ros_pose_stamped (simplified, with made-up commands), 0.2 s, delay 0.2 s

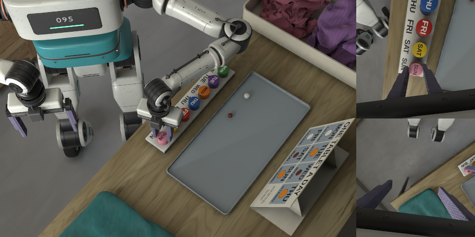R 465 -57 282, 0 0 -100, 0 100 0, 128. L 404 247 54, 0 0 -100, 43 90 0, 37. Base. Camera 1179 257 1562, -48 3 -88, 11 99 -3
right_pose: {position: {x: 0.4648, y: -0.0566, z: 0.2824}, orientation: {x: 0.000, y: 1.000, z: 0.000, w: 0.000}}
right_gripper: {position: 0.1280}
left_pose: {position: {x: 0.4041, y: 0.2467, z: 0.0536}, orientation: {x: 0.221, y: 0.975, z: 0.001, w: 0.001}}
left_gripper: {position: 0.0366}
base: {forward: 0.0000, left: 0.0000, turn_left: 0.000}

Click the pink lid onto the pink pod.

right_pose: {position: {x: 0.4649, y: -0.0567, z: 0.2824}, orientation: {x: 0.000, y: 1.000, z: 0.000, w: 0.000}}
left_pose: {position: {x: 0.4043, y: 0.2469, z: 0.0536}, orientation: {x: 0.221, y: 0.975, z: 0.000, w: -0.001}}
left_gripper: {position: 0.0506}
base: {forward: 0.0001, left: 0.0001, turn_left: 0.000}
